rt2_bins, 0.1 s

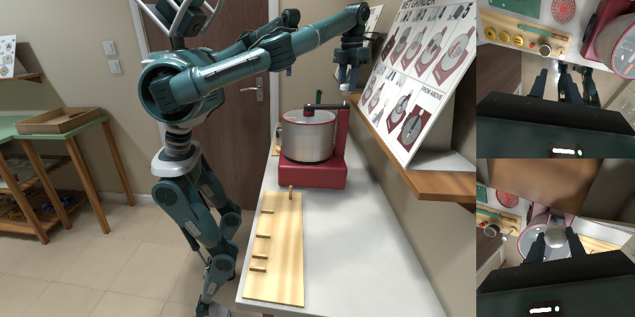R 587 -25 359, 0 0 -100, 40 -92 0, 40. L 420 246 375, -2 1 -100, -12 -99 0, 32. Base. Camera 306 -905 551, -11 88 -45, 99 8 -7

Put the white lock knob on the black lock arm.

0 128 128 124 128 128 130 252 128 128 128 128 128 128 181 128 128 128
